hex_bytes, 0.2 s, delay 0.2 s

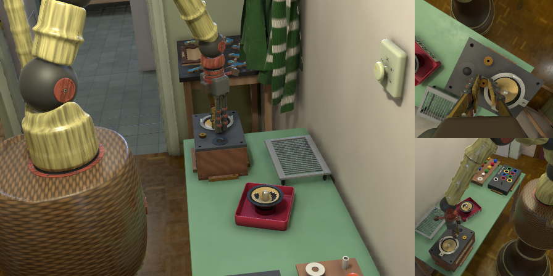R -24 799 1466, 0 100 -1, -59 1 81, 22. Base. Camera 956, -4 50 86, 100 7 0

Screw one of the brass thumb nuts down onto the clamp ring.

800800800800800800FF7800800800
